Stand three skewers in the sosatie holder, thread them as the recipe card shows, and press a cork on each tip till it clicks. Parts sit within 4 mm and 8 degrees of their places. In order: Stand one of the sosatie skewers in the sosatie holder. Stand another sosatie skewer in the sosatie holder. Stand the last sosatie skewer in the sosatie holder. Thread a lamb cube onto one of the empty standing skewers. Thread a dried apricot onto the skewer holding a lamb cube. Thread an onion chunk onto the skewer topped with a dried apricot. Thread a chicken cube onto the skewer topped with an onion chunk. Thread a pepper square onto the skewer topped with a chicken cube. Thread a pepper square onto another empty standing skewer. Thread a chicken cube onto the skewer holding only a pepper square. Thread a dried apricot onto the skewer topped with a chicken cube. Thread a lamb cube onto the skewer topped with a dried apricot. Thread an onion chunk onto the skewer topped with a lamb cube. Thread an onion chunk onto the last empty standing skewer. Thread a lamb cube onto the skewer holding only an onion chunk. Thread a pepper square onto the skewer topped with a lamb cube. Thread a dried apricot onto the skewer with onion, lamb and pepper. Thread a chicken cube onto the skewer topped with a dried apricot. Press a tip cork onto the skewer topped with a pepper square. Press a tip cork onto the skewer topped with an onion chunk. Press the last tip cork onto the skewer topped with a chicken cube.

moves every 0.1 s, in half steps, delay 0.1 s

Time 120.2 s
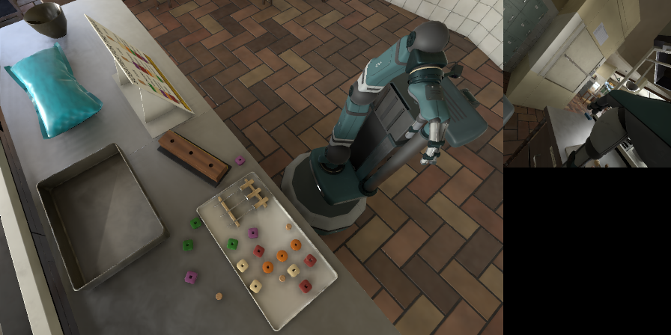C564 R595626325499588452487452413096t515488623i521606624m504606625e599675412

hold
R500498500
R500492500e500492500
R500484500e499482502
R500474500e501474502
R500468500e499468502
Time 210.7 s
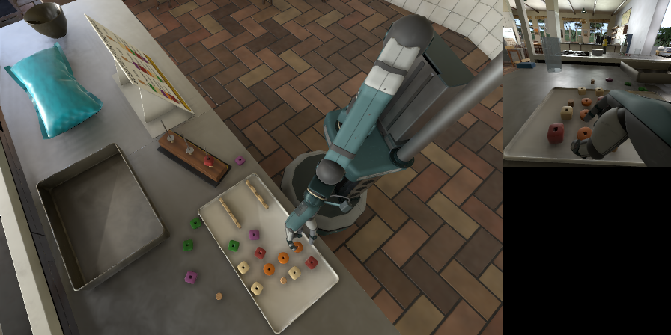C564 R533692279519579441405500469025t515519624i515574626m507544574e587598380

R490530499
R494524498
R498512499
hold
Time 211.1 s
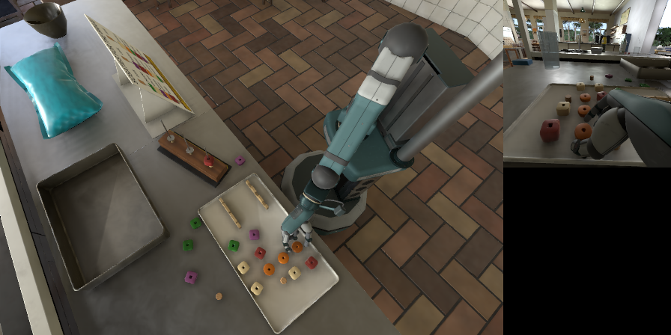C564 R531698279518579441405500470025t515519624i515574626m507544574e584599375

hold
hold
Rt500505500i500494500
hold
Ri500494500
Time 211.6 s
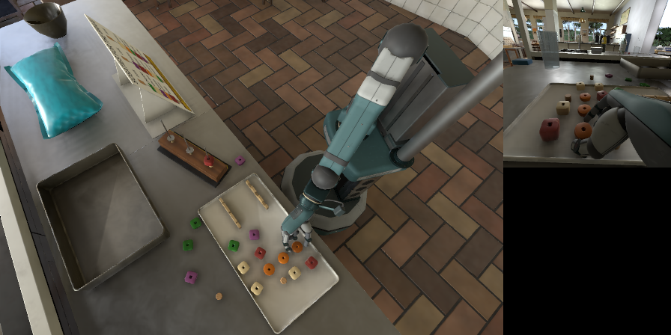C564 R531698279518579441405500470020t515522624i515570626m507544574e584599375

Rt500504500i500494500
Rt500504500i500494500
Rt500501500i500496499
Rt500505499i501493498m500500499
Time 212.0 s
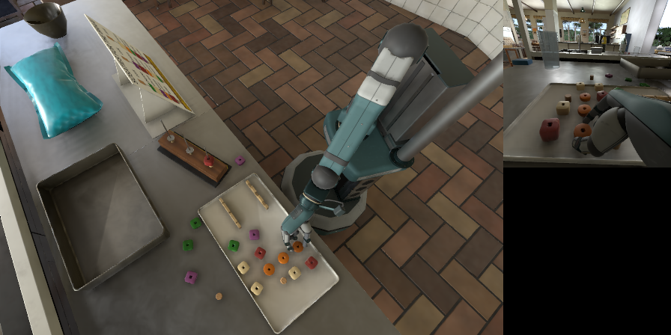C564 R531698279518579441405500470017t515524625i515567626m507544574e584599375

Rt501510498i502490497m500500497
Rt501511497
Rt501513497i501489497m500500497
Rm500500497
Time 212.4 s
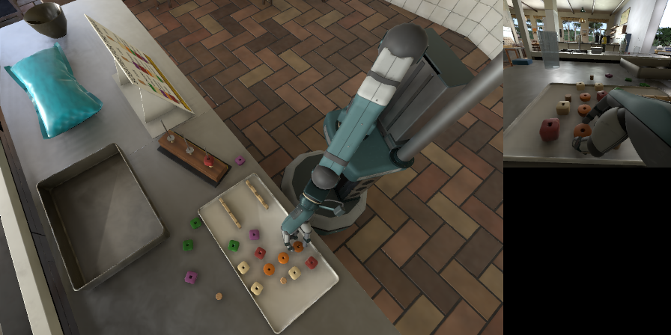C564 R531698279518579441405500470016t515524624i516566626m507544571e584599375

Rt501511498m500500497
R500498500m500500497
R499486502
R497470503500502500500m500500497
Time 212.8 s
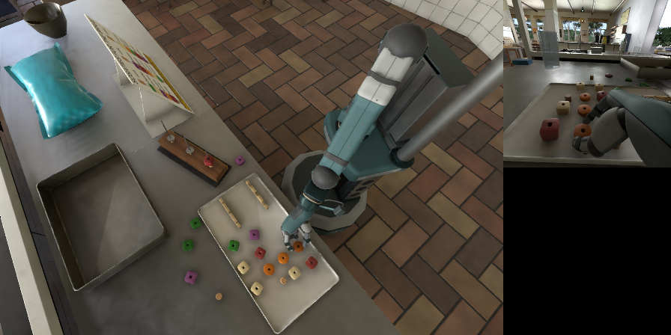C564 R531697279518579441405500470016t515524624i515566625m507544567e584599376

R488456513500504500500
R475450524500508500500m500500497
R457450542500512500500
R443452557500518500500
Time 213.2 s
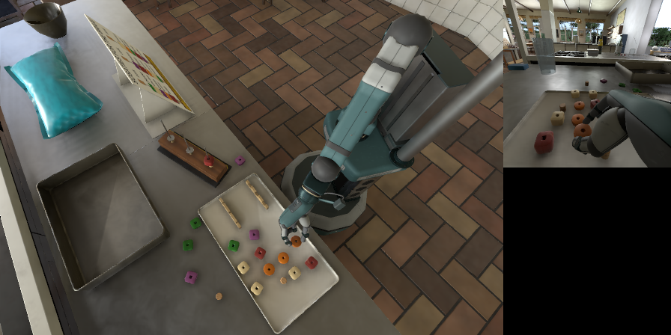C564 R527688282516579440403500474016t515524624i515566625m507544564e587598381

R433452565500520500500m500501499
R430452568500522500500
R427452569500522500500
R427452571502522501500
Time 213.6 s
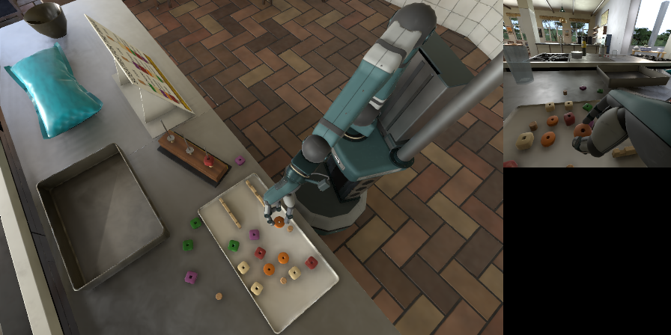C564 R514678295507578438401500488016t515524624i515566625m507545563e591596389

R427454571502522501500
R427452571500522500500
R427452571500522500500
R426452573501522502500
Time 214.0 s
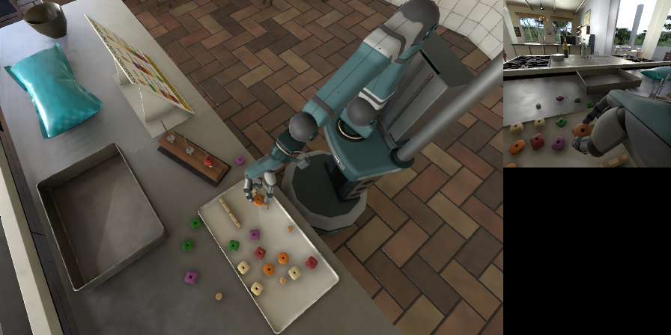C564 R499668309498579438400501504016t515524624i515566625m507545563e594596393

R426454573501520502500
R426456573502520501500
R426460573500522500500
R426462575500522500500
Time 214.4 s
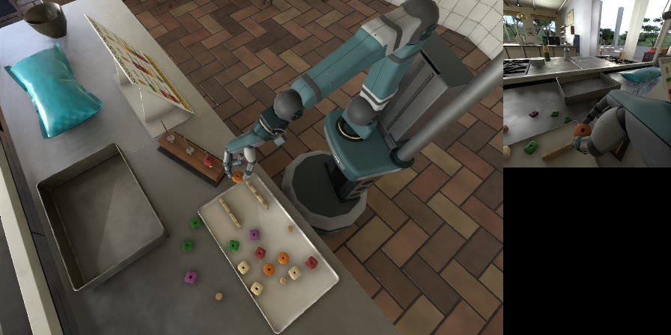C564 R482658325488579440402500521016t515524624i515566625m507545563e593596393

R423468576500520500500
R424476575502520501500
R432488568499518502500
R444498559499514502500
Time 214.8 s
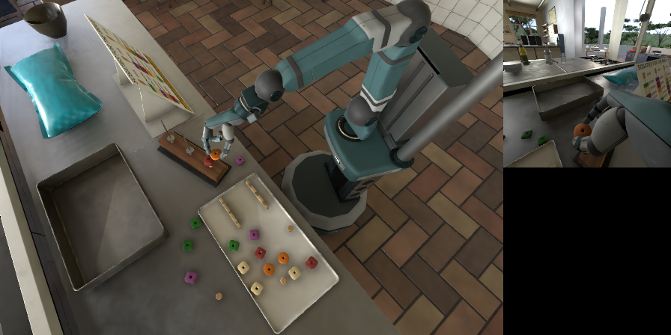C564 R468652338480579442405501533016t515524624i515566625m507545563e589596392

R462504541501510502500
R474508526502506501500
R488504515t500512497
R494502509500502500500
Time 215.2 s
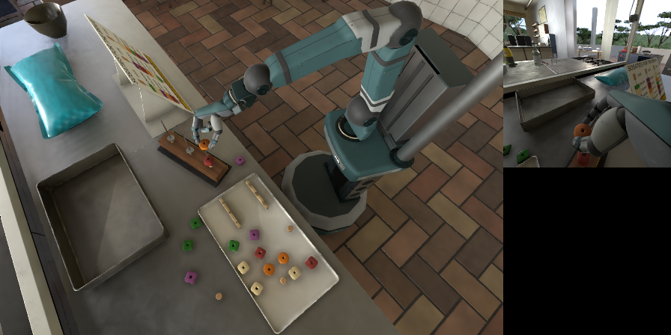C564 R461653345476579443408500538016t515524624i515566625m507545563e584597392

hold
hold
hold
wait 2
R498508499
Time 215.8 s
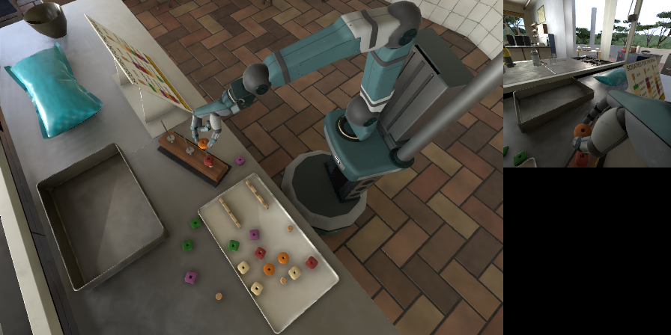C564 R460653346476579443408500539016t515525624i515566625m507545563e584597392

R498516501
R498520501
R500520500
R500524500
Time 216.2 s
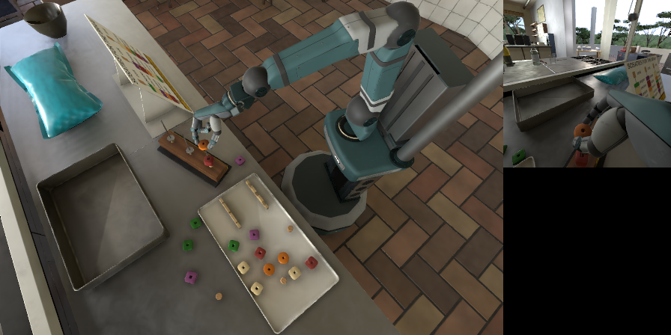C564 R460657346476579443408500539016t515525624i515566625m507545563e583597391

R500530500
R500542500
R500552500
R500556500
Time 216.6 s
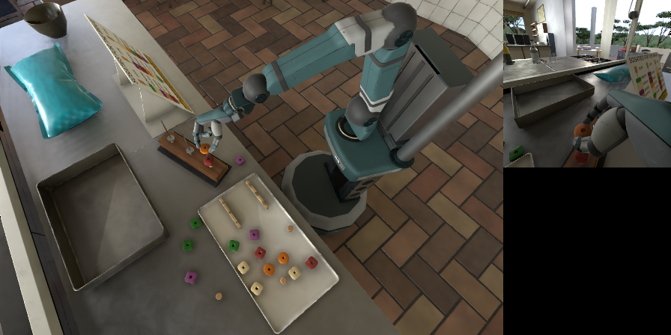C564 R460664346476579443408500539016t515525624i515566625m507545563e580597391

R500554500
R499544502
R499532502
R500516500
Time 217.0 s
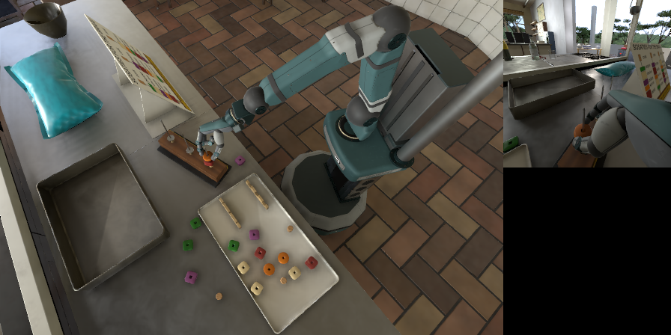C564 R460675346476579443408500539016t515525624i515566625m507545563e577598390

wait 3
Rt501506499i501495499
Rt499500500i500499500
Rt500498500i500502500
Rt500496500i500504500
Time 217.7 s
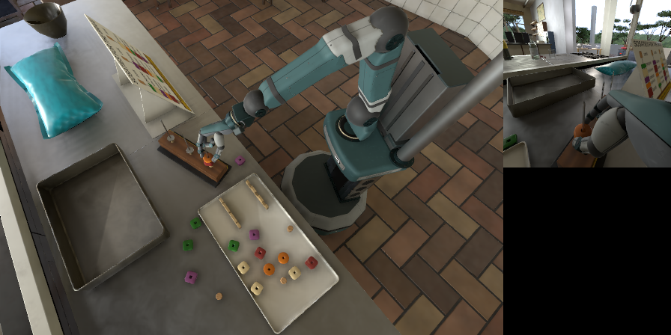C564 R460676346476579443408500539018t514524624i515567626m507545563e577598389

Rt500492500i500509500m500499503
Rm500500506
Rt500497500m499500506
Rt501500500m499500506
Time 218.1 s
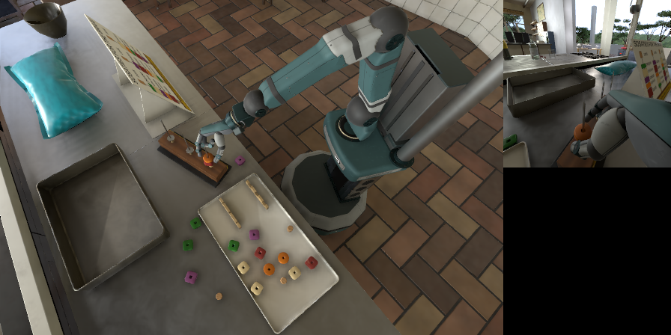C564 R460676346476579443408500539028t514517624i515575626m507544567e577598389

Rm499499505
Rm500499504
Ri500499500m500500502
Rm500500502
R501494502
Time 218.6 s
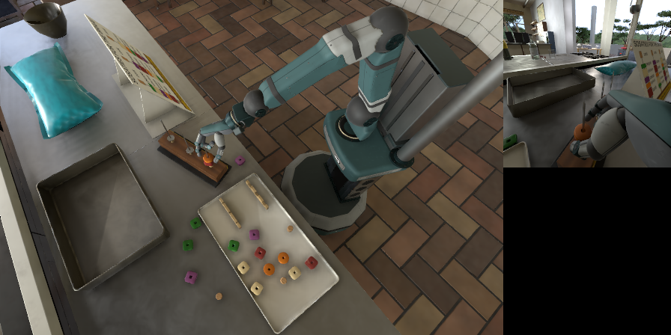C564 R460676346476579443408500539028t515517624i515576626m506543573e577598389

R502482507
R504466509500502500500
R503452511
R504434509500502500500
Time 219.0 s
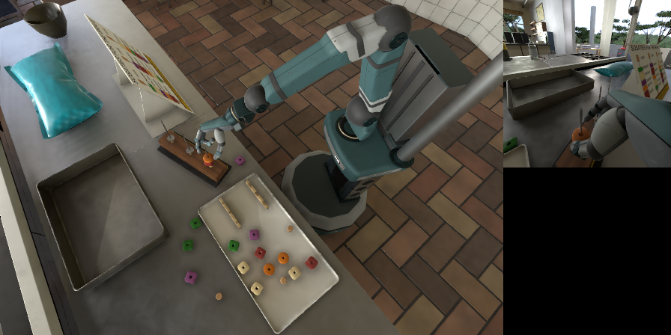C564 R461671347476579444408500540028t515517624i515576626m506543574e579598390

R503418505
R508414492502496501500
R518422472504490499500
R533452449507482498500
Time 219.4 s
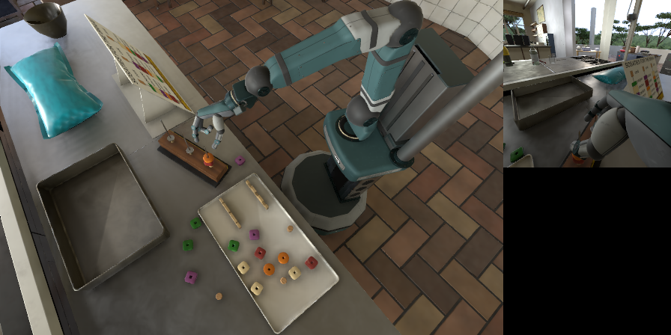C564 R462654347476579444408499538027t515517624i515576626m506543574e585597392

R544494429511476497500
R551530419513472497500
R552548417511472497500
R551552419511472499500
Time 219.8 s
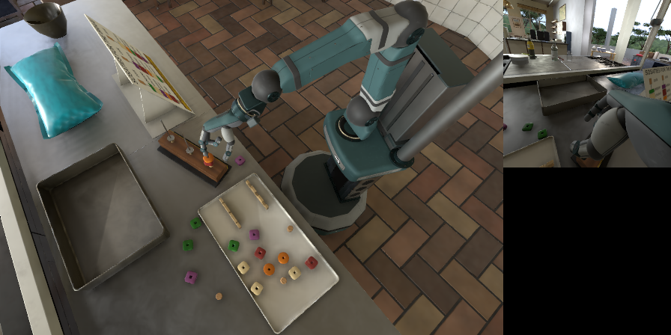C564 R472655333487584447402499522027t515517624i515576626m506543574e587596391

R551556421511472499500
R551556421511472499500
R551558421511472499500
R551558421510472501500
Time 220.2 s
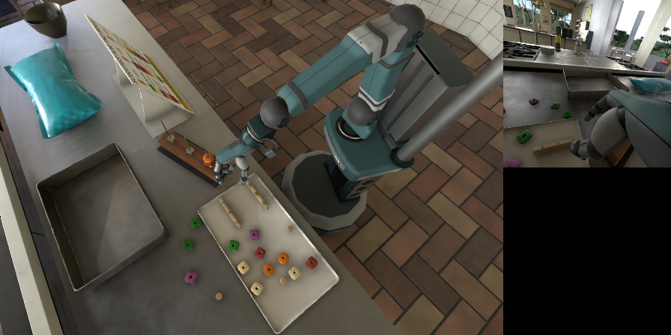C564 R482667317498588453400499501027t515517624i515576626m506543574e585597389

R551558421510472501500
R551558421510472501500
R550556422510472501500
R548550430508474500500
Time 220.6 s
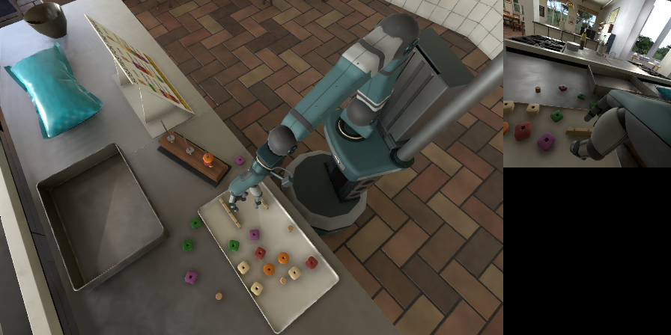C564 R493679302507592461402499480027t515517624i515576626m506543574e581598383

R542542439508478500500
R532532453504484499500
R521522468502490501500
R514512481502494501500
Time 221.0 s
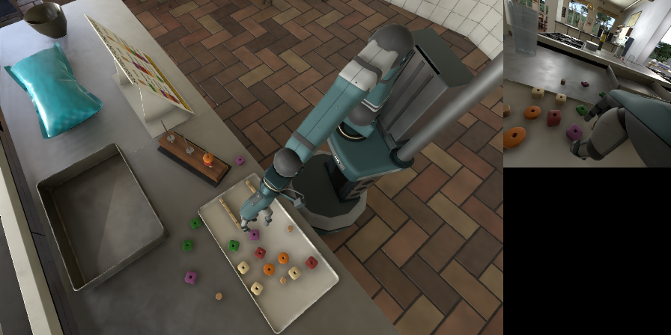C564 R500688291511594467406500467027t515517624i515576626m506543574e577600377

R509506490
hold
hold
R500500500
hold
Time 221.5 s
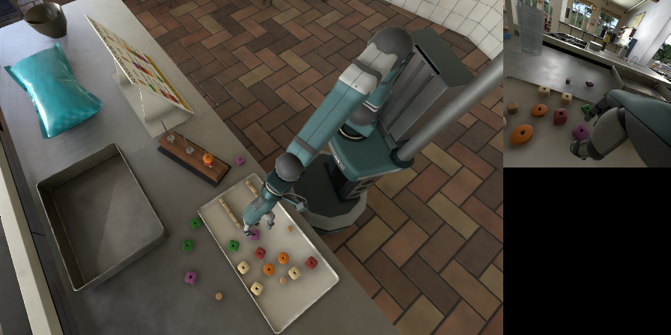C564 R502689289512594468406500465027t515517624i515576626m506543574e577601375

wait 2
R492510498
R485520496
R481530495500502500500
R485534496
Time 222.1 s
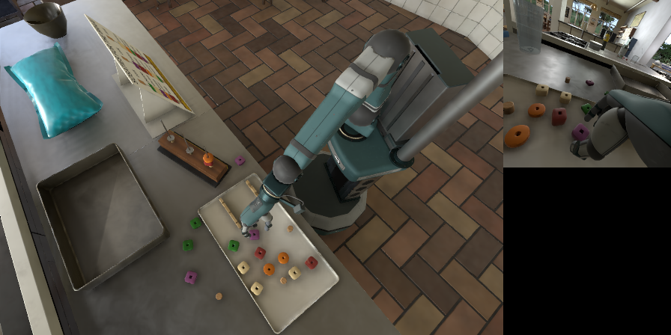C564 R500692288512594468406500465027t515517624i515576626m506543574e575602374

R490532497
R496524499
R499512502
hold
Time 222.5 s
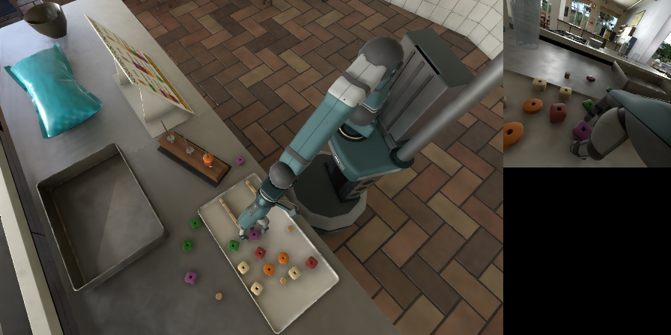C564 R498698288512594468406500466027t515517624i515576626m506543574e572603371

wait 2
Rt500505500i500494500
hold
Rt500505500i500493500
Rt500504500i500493500
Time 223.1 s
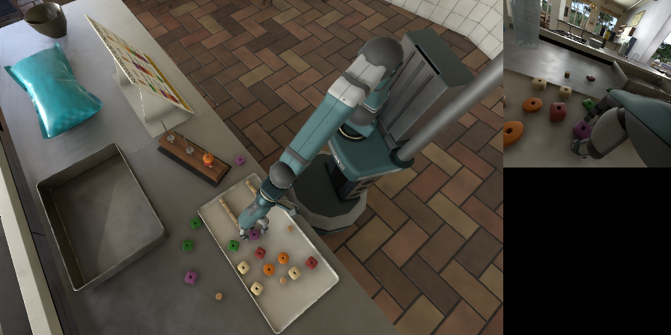C564 R498698288512594468406500466021t515521624i515571626m506543574e572604371

Rt500504500i500493500
Rt500504500i500493500
Rt500502500i501495499
Rt500506498i501492497m500500498
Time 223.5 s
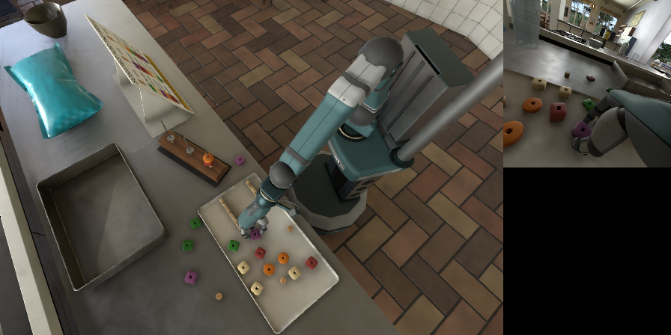C564 R498698288512594468406500466017t515523625i515567627m506543574e572603371

Rt501511497i502489496m500500497
Rt501512497
Rt501512498m500500497
Rm500500497
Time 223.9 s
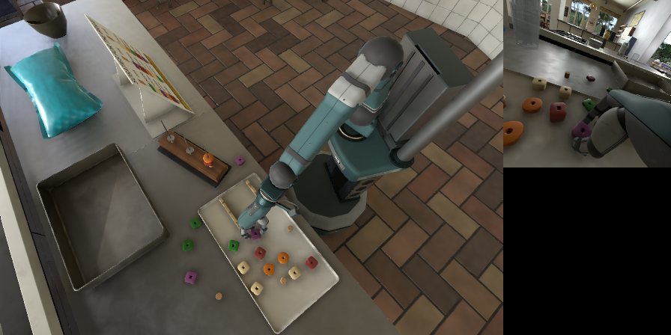C564 R498698288512594468406500466016t515523624i516565625m506543572e572604371

Rm500500497
Rm500500497
R500492500
R500478500m500500497
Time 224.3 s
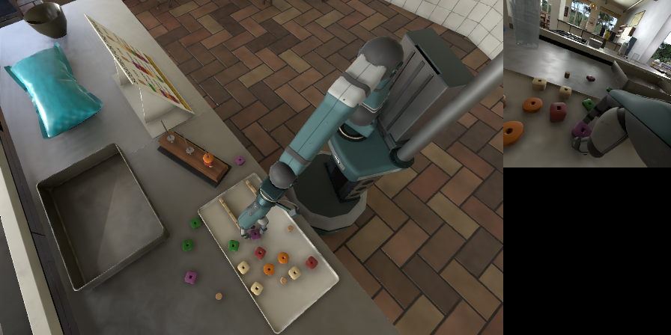C564 R498698288512594468406500466016t515524624i516565625m506543568e572603371

R496462507500502500500
R489452518500504500500m500500497
R478446533500508500500
R467442551500512500500
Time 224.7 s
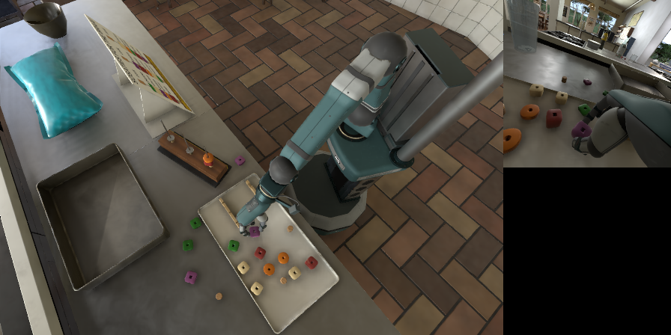C564 R496689290511594468405500468016t515524624i516565625m506543565e575601375

R459440566500516500500m500501498
R455440573500516500500
R452442576500516500500
R452442576500518500500
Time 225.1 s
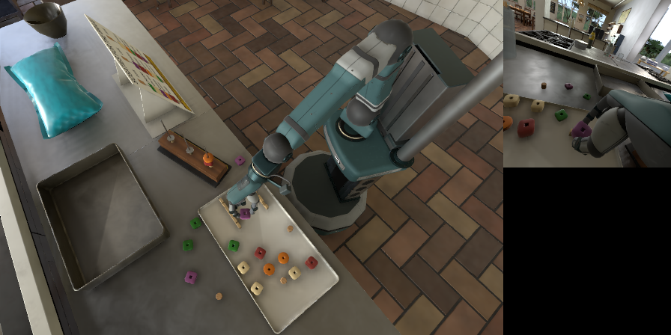C564 R489678302508594466403500477017t515524624i516565625m506544563e578599380

R450440576500518500500
R450440578502518501500
R449442579502518501500
R451446580500518500500
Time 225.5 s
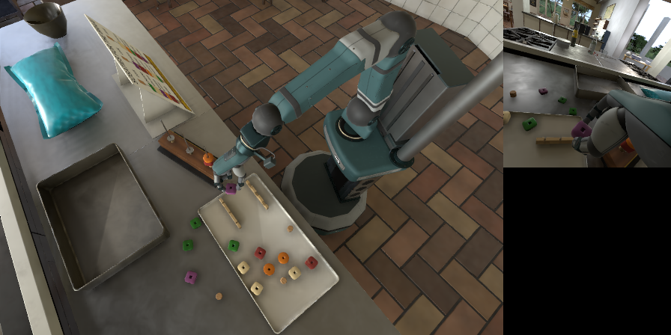C564 R479666317503594466401500490017t515524624i516565625m506544563e580598385

R451450582500518500500
R448456583502518501500
R450468578502518501500
R456482569500516500500
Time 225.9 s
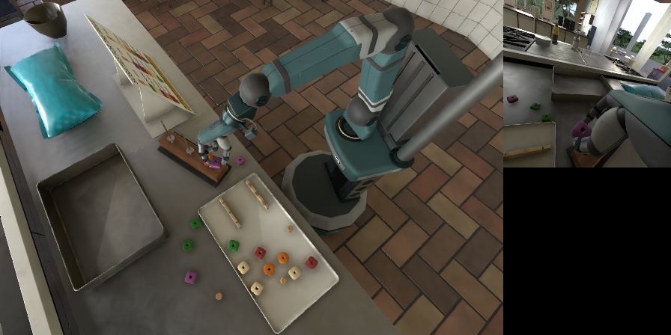C564 R467654335498594466400500505017t515524624i516565625m506544563e579598388

R466492555500512500500t502511498m500501500
R477502537500508500500
R488506522
R494504513
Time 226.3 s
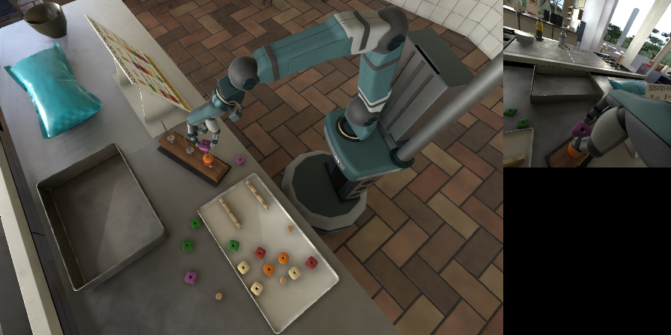C564 R461653345496594466401500513017t516524624i516566625m506545563e577598389

hold
R499500502500500500500
hold
hold
hold
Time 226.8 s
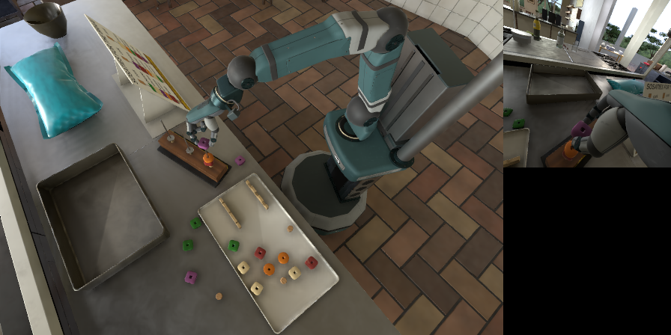C564 R461653346496594466401500513017t516524624i516566625m506545563e577598389

hold
R496506501
R493512502
R495516503
R499518502
R500520500
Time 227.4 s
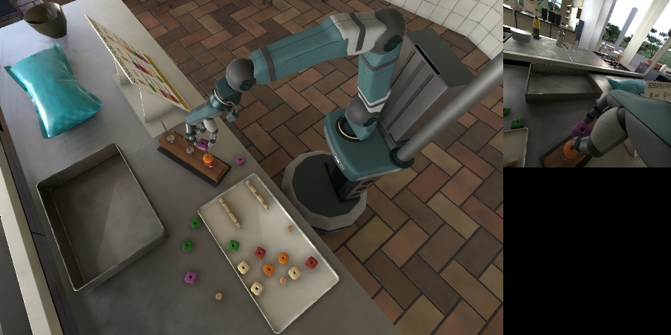C564 R460656346496594466401500513017t516524624i516566625m506545563e575599389

R500526500
R500534500
R500542500
R500550500
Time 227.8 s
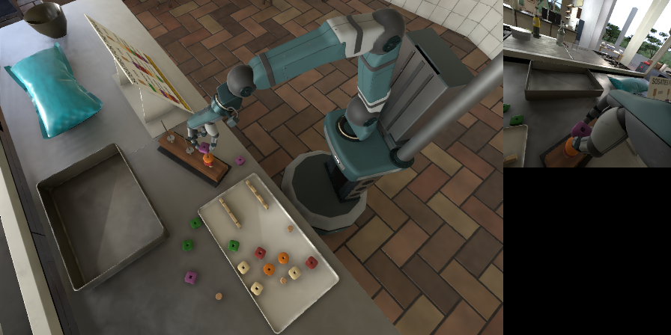C564 R460661346495594466401500513017t516524624i516566625m506545563e575599389

R499550502
R499540502
R500528500
R500516500
